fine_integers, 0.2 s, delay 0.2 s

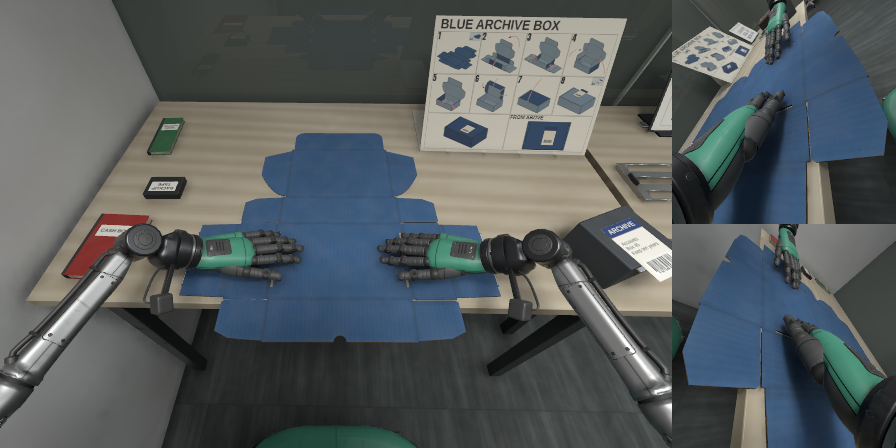R 431 -179 729, 8 17 -98, 37 91 19, 30, tips 55 104 74, 26 143 98, 3 154 101, -18 144 99, -40 121 88. L 434 166 728, 7 -16 -98, -33 93 -17, 32, tips 56 -104 74, 28 -145 94, 3 -157 97, -18 -146 95, -40 -123 85. Base. Head 0 45. Camera 131 0 1292, 62 0 -79, 0 -100 0
43069,-17922,72932,5871,30228,2879,2985,5510,10397,7443,2640,14317,9757,263,15448,10096,-1820,14423,9852,-3965,12112,8761,43400,16570,72772,-5275,30482,-2635,3193,5593,-10391,7427,2753,-14497,9384,291,-15672,9725,-1834,-14644,9523,-3976,-12260,8483,0,0,0,4,7837

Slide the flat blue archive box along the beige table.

37330,-18082,74088,5712,30574,2214,2328,5600,10346,7472,2684,14419,9353,815,14014,11399,-1560,14319,9977,-4017,12310,8481,37969,16659,74397,-5192,30686,-2293,2693,5570,-10373,7403,2641,-14341,9702,700,-14923,10599,-1721,-14222,9987,-3975,-12344,8433,-8,2,2,34,7828
